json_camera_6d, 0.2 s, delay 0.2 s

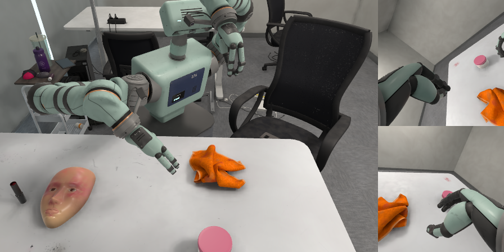R -51 81 668, 39 56 73, 58 47 -66, 42, tips 13 13 104, 18 68 105, 4 68 105. L 106 -134 688, 10 90 42, -37 -35 86, 0, tips 11 -39 101, 20 -40 105, 2 -41 105. Camera 603, 0 -80 -61
{"right": {"position": [-0.051, 0.081, 0.668], "rotation": [0.715, -0.684, 0.147, 0.583, 0.467, -0.664], "gripper": 0.042, "thumb": [0.013, 0.013, 0.104], "index": [0.018, 0.068, 0.105], "middle": [0.004, 0.068, 0.105]}, "left": {"position": [0.106, -0.134, 0.688], "rotation": [-0.924, 0.237, -0.301, -0.371, -0.354, 0.859], "gripper": 0.000, "thumb": [0.011, -0.039, 0.101], "index": [0.020, -0.040, 0.105], "middle": [0.002, -0.041, 0.105]}}

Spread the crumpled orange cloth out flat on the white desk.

{"right": {"position": [-0.083, 0.041, 0.711], "rotation": [0.583, -0.805, 0.108, 0.674, 0.406, -0.617], "gripper": 0.044, "thumb": [0.013, 0.011, 0.104], "index": [0.018, 0.067, 0.105], "middle": [0.004, 0.068, 0.105]}, "left": {"position": [0.106, -0.134, 0.688], "rotation": [-0.923, 0.238, -0.301, -0.371, -0.354, 0.859], "gripper": 0.000, "thumb": [0.009, -0.035, 0.102], "index": [0.020, -0.041, 0.105], "middle": [0.003, -0.040, 0.104]}}
